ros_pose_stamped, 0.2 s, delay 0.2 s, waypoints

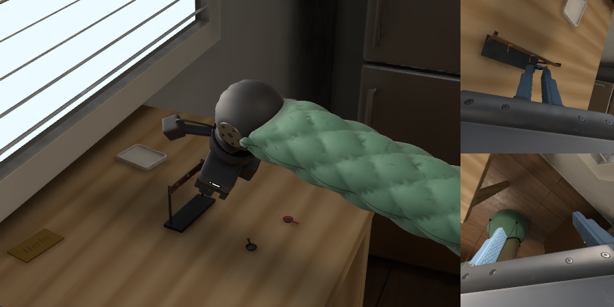R 513 -534 249, 0 0 -100, 0 -100 0, 110. L 827 -173 49, -3 -61 -79, -68 -57 46, 15. Camera 1256 696 635, -41 -77 -49, -88 47 0
right_pose: {position: {x: 0.5131, y: -0.5342, z: 0.2493}, orientation: {x: -1.000, y: 0.000, z: 0.001, w: 0.001}}
right_gripper: {position: 0.1100}
left_pose: {position: {x: 0.8266, y: -0.1731, z: 0.0492}, orientation: {x: 0.879, y: -0.353, z: 0.106, w: 0.303}}
left_gripper: {position: 0.0151}

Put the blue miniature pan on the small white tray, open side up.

right_pose: {position: {x: 0.5130, y: -0.5340, z: 0.2495}, orientation: {x: -1.000, y: 0.000, z: 0.000, w: 0.000}}
left_pose: {position: {x: 0.8240, y: -0.1696, z: 0.0552}, orientation: {x: 0.901, y: -0.346, z: 0.044, w: 0.259}}
left_gripper: {position: 0.0126}
